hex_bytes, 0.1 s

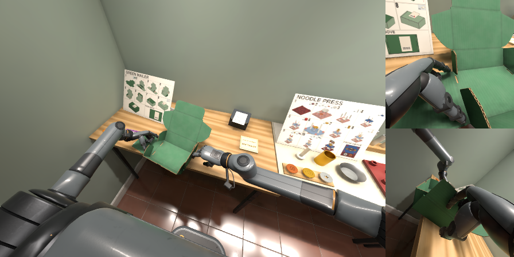R 35 560 317, -35 88 33, -77 -47 43, 30, tips 17 14 123, 26 78 125, 6 44 75, -13 40 67. L -237 632 456, 56 77 -30, -41 -5 -91, 71, tips 17 13 122, 29 -105 124, 6 -44 75, -13 -40 67. Head 18 47. Camera 1452, 0 73 68, 100 0 0

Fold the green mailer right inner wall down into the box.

7DC7AF7E18067E6831AEA80080080080080080080080080080080080084381983A8208027D9433800800800800800800800800800800800800800800
